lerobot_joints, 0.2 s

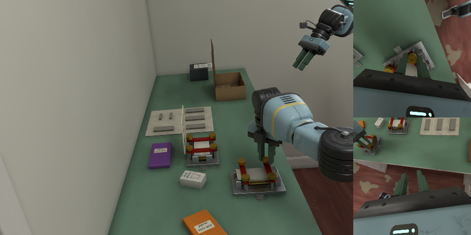R joints 151 77 -94 135 -85 67 28, 444 -249 1068, 54 36 -76, 57 -82 0, 26. L joints 116 33 -84 94 -93 94 -60, 543 158 887, 0 0 -100, -86 51 0, 24. Torso joints 364. Base. Camera 490 1109 1506, 31 -85 -43, -95 -29 -11
{"right_j1.pos": 151.1, "right_j2.pos": 77.1, "right_j3.pos": -94.5, "right_j4.pos": 135.0, "right_j5.pos": -84.8, "right_j6.pos": 66.6, "right_j7.pos": 27.5, "right_grip.pos": 24, "left_j1.pos": 115.8, "left_j2.pos": 33.2, "left_j3.pos": -83.9, "left_j4.pos": 93.8, "left_j5.pos": -93.3, "left_j6.pos": 94.0, "left_j7.pos": -60.3, "left_grip.pos": 22, "t1.pos": 364.1, "forward.pos": 0.0, "left.pos": 0.0, "turn_left.pos": 0.0}

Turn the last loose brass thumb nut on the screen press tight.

{"right_j1.pos": 150.8, "right_j2.pos": 77.2, "right_j3.pos": -94.7, "right_j4.pos": 135.1, "right_j5.pos": -85.0, "right_j6.pos": 66.4, "right_j7.pos": 27.5, "right_grip.pos": 24, "left_j1.pos": 116.2, "left_j2.pos": 33.4, "left_j3.pos": -85.0, "left_j4.pos": 94.0, "left_j5.pos": -92.8, "left_j6.pos": 92.7, "left_j7.pos": -88.8, "left_grip.pos": 18, "t1.pos": 366.0, "forward.pos": -0.1, "left.pos": 0.0, "turn_left.pos": 0.0}
